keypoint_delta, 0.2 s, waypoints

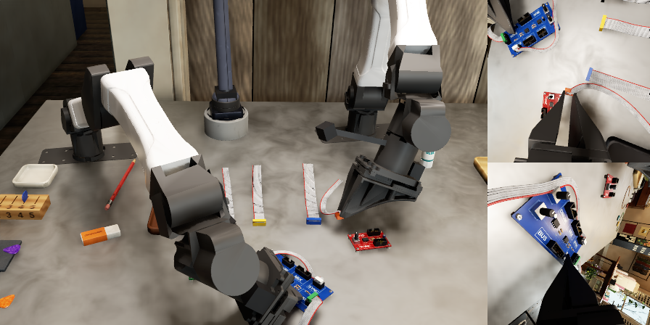R 74 534 529, 79 62 7, 56 -75 34, 0. L 167 505 690, -34 90 -28, -9 26 96, 14. Camera 550, 0 52 86, 100 0 0

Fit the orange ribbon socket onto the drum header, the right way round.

R501498500498503500498503500 L483488481523501475502495492
